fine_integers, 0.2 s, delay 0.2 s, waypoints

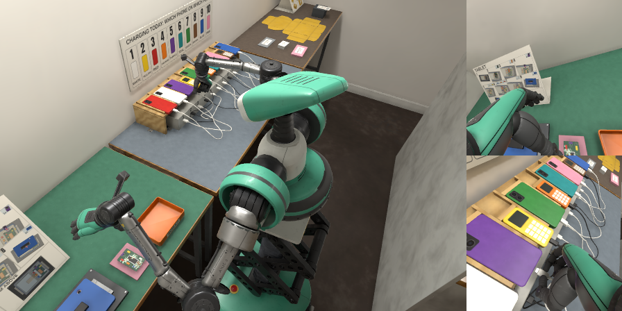R 630 -415 119, 15 37 -91, 3 -93 -37, 2, tips 19 35 106, 18 57 108, 6 45 62, -10 43 56, -22 42 51. L 436 428 203, 7 -16 -98, -91 -42 0, 96, tips 15 12 123, 21 -106 124, 4 -106 125, -13 -107 122, -28 -104 102. Base. Camera -83 686 1014, 28 -64 -72, -89 -45 6
62967,-41547,11862,-27472,-4,-2223,157,1857,3460,10583,1838,5735,10793,648,4499,6229,-976,4303,5599,-2237,4205,5112,43589,42838,20274,25616,-16293,2262,9600,1511,1200,12309,2108,-10567,12423,402,-10621,12530,-1250,-10690,12154,-2811,-10439,10221,0,0,0

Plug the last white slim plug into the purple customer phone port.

63352,-41637,11697,-27466,2,-2234,0,1951,4256,10093,1934,5213,10578,650,4501,6222,-1000,4328,5565,-2211,4197,5122,43589,42832,20309,25617,-16294,2262,9600,1511,1200,12309,2108,-10567,12423,402,-10621,12530,-1250,-10690,12154,-2811,-10439,10221,9,-30,0
